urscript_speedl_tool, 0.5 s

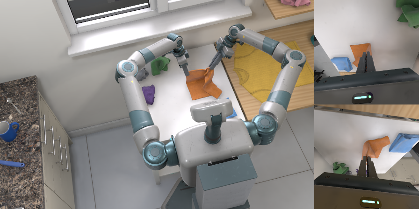R 184 1630 1241, -49 83 -25, 22 -16 -96, 5. L 39 1636 1208, 24 97 -11, -21 16 96, 3. Base. Camera 2536, -7 85 52, 100 8 0

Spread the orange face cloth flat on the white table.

speedl(in_tool([0.045, -0.114, 0.072, -0.02, 0.00, 0.00]), a=5) # right
rq_move(245) # right
speedl(in_tool([0.017, 0.117, 0.082, 0.03, 0.00, 0.00]), a=5) # left
rq_move(248) # left
set_base([0.000, 0.000, 0.000])
